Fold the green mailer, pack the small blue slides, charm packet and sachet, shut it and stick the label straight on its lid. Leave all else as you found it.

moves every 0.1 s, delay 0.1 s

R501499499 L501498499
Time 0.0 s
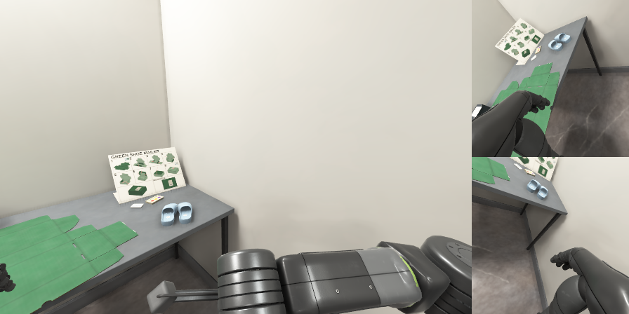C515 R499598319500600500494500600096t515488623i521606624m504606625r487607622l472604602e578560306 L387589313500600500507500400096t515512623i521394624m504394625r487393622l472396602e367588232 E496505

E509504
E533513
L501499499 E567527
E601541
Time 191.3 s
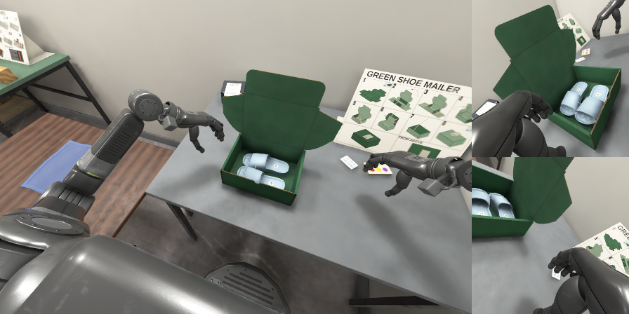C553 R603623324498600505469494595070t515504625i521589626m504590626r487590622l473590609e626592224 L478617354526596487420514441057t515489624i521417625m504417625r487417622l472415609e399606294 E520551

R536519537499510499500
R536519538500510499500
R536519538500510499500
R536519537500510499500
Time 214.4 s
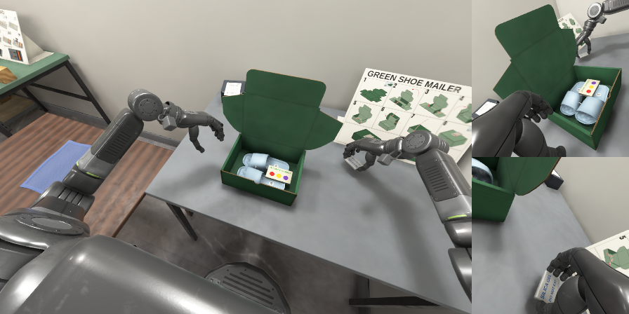C553 R609647356500600502458499591050t515515624i521580625m504580625r487579621l472576609e608597259 L478617353526596487420514441057t515489624i521417625m504417625r487417622l472415609e399606293 E520551

R483470461500510501500
R482471461500511501500
R476474466500511500500
R468479471500511500500
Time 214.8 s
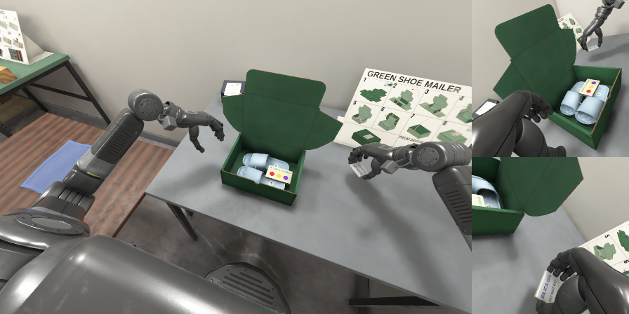C553 R602636341500600502471498596049t515515624i521580625m504580625r487579621l472576609e617599242 L478617354526596487420513441057t515489624i521417625m504417625r487417622l472415609e399606294 E520551

R460486479500512501500
R454491484500512501500
R450494486499512500500
R450494488500513500500
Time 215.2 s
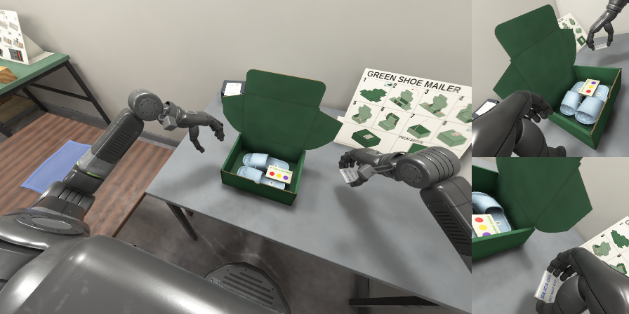C553 R587630332500600502487498599049t515515624i521580625m504580625r487579621l472576609e617602236 L478617354526596487420513441057t515489624i521417625m504417625r487417622l472415609e399606294 E520551

R451496496500513500500
R454498506500513501500
R455499516500512500500
R457501523500512500500e463509541
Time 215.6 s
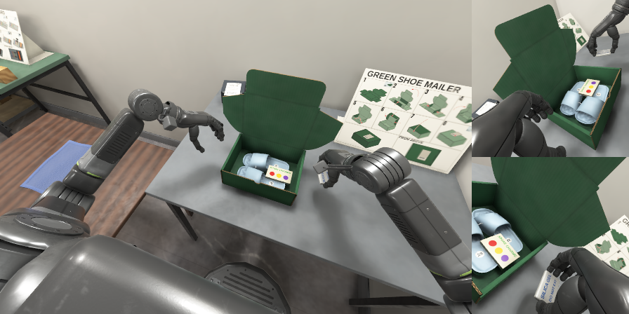C553 R565628331500600502508498600049t515515624i521580625m504580625r487579621l472576609e608609244 L478617354526596487420513441057t515489624i521417625m504417625r487417622l472415609e399606294 E520551

R457502527500512500500e460505542
R457502527500513500500e457503539
R456502526500513500500
R459501525500512500500
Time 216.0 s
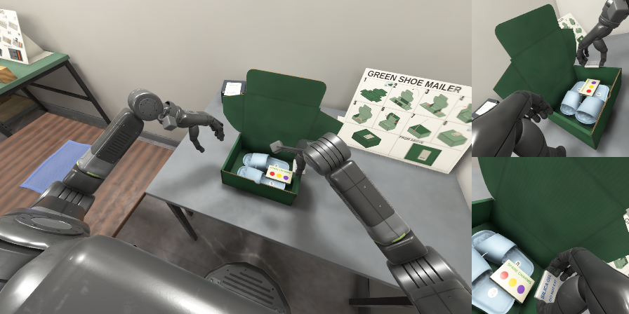C553 R546629341501600502526498597049t515515624i521580625m504580625r487579621l472576609e591612260 L478617354526596487420513441057t515489624i521417625m504417625r487417622l472415609e399606294 E520551

R473500516500508500500
R490499506
hold
hold
